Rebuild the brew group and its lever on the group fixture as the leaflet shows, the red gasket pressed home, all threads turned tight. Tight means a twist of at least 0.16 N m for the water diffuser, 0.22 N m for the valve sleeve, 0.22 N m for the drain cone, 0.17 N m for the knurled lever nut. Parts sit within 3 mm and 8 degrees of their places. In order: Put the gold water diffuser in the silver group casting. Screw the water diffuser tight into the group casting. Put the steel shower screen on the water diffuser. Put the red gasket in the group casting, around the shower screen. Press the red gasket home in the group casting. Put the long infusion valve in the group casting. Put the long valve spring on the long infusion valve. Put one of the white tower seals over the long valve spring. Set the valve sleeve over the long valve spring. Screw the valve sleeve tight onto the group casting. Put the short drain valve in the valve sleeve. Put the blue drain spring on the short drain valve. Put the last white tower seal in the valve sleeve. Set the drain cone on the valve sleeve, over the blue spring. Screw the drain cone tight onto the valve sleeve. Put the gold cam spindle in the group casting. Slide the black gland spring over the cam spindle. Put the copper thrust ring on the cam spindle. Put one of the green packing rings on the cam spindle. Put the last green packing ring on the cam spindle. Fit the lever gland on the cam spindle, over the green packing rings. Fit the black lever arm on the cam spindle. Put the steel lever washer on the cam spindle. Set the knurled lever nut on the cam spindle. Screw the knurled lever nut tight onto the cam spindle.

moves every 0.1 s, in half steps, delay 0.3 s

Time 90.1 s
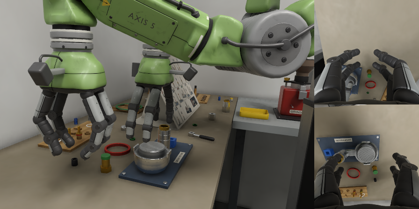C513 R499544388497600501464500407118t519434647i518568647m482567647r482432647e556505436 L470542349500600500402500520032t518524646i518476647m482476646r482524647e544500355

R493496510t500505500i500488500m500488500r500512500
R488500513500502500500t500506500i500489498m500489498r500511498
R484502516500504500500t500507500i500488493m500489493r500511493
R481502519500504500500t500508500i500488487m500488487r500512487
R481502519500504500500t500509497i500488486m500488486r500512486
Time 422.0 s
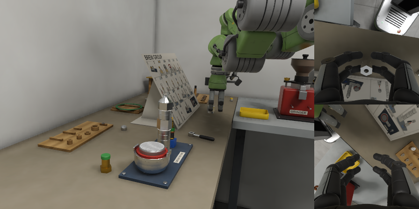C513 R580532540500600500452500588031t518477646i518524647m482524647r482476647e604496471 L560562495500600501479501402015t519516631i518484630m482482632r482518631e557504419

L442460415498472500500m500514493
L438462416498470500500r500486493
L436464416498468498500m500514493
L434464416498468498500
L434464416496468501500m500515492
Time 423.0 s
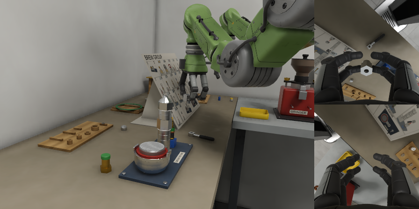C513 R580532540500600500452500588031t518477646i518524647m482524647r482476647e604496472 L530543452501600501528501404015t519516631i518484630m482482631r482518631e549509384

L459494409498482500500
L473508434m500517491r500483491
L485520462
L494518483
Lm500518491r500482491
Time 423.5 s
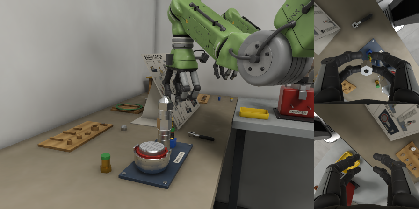C513 R580532540500600500452500588031t518477646i518524647m482524647r482476647e604496472 L519539431501600502545501411015t519516631i518484630m482482631r482518631e554506367

hold
Lm500518490e506454490
Lr500482490e506454490
Lm500519490r500481490e506454490
Le506454490
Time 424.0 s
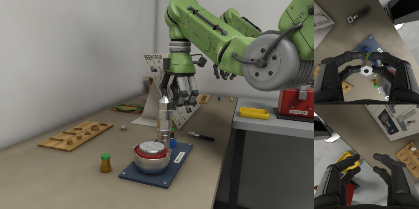C513 R580532540500600500452500588031t518477646i518524647m482524647r482476647e603496472 L517542426501600501546500411015t519516631i518484630m482482631r482518631e555507365

Le506454490
Lr500480489e506454490
Lm500520489
L502500498
L502508498
L502518498r500479489
L502524498
L500522500m500521488r500479488e502510498
L500518498e503502495
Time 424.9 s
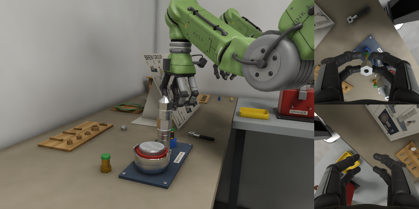C513 R580532540500600500452500588031t518477646i518524647m482524647r482476647e603496472 L517543426501600501546500411015t519516631i518484630m482482631r482518631e555508365

L502514498e503500495
L502514498m500522488r500478488e503502495
L502516498e502502498
L502516498m500522487r500478487
L502516498
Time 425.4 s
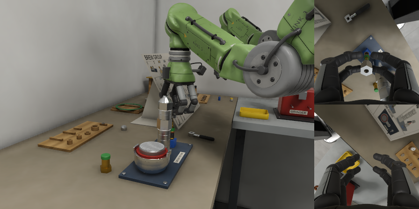C513 R580532540500600500452500588031t518477646i518524647m482524647r482476647e603496472 L517548426501600501546500411015t519516631i518484630m482482631r482518631e556510364

L500516498m500523487r500477487
L500518498
L502518498r500477486
L502516498m500523486
L502514498m500524486
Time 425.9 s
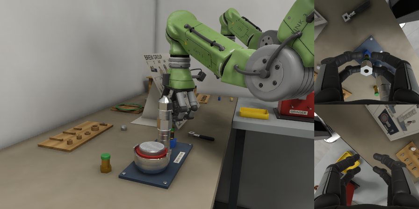C513 R580532540500600500452500588031t518477646i518524647m482524647r482476647e603496472 L517553426501600501546500411015t519516631i518484630m482482631r482518631e556512363

L502512498r500476486
hold
Lr500476485
Lm500525485
Lr500475485
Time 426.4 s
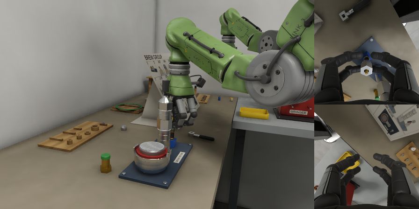C513 R580532540500600500452500588031t518477646i518524647m482524647r482476647e603496472 L517557426501600501546500411015t519516631i518484630m482482631r482518631e557514363

L502500498
L500508498r500475484
L500516498
L502516498m500526484
L502512498r500474484
hold
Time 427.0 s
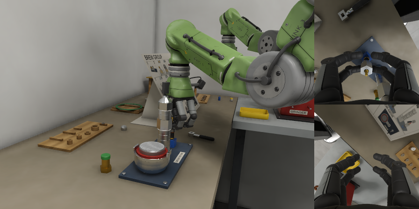C513 R580532540500600500452500588031t518477646i518524647m482524647r482476647e603496472 L517559426501600501546500411015t519516631i518484630m482482631r482518631e557514362

Lr500474483
Lm500526483
hold
Lt500504500i500497500m500524484r500476484
Lt500509500i500491500m500518486r500482486
Lt500510500i500489500m500514487r500486487
Lt500507500i500492500m500513488r500487487
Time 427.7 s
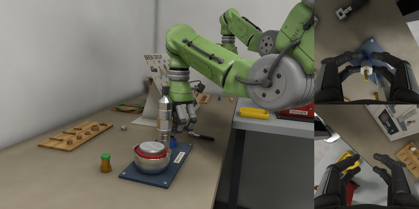C513 R580532540500600500452500588031t518477646i518524647m482524647r482476647e603496472 L517561426501600501546500411016t519516631i518484630m482482631r482518631e557515362

Lm500511490r500489490
Lm500510492r500490492
Lm500509494r500491494
Lm500508496r500492496
Lm500506497r500494497
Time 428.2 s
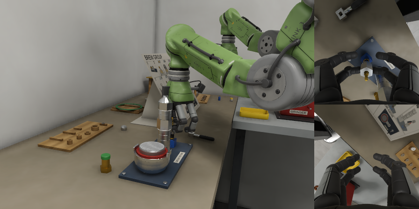C513 R580532540500600500452500588031t518477646i518524647m482524647r482476647e603496472 L517561426501600501546500411037t518526631i518473631m482481627r482519626e557515362

Lm500505499r500495498
Lm500503500r500496499
Lm500502501r500498501
Lm500500501r500499501
Lm500499501r500501502
Lm500498501r500502502
Lm500497502r500503502
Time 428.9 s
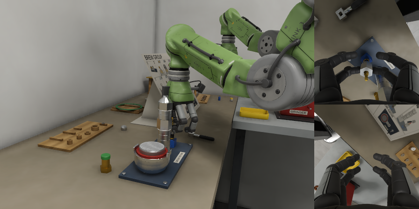C513 R580532540500600500452500588031t518477646i518524647m482524647r482476647e603496472 L517561426501600501546500411038t519527631i518473631m482481627r482519627e557515362

Lm500496502r500504502
Lm500495502r500505501
Lm500496501r500504501
hold
Lr500502500
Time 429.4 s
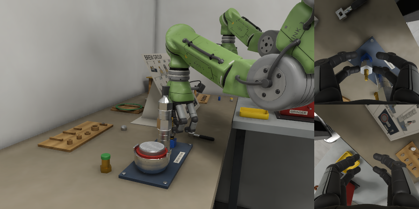C513 R580532540500600500452500588031t518477646i518524647m482524647r482476647e603496472 L517561426501600501546500411038t519527631i518473631m482478629r482522630e557515362

hold
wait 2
L500484498
L500464498
L500438500
L504422501
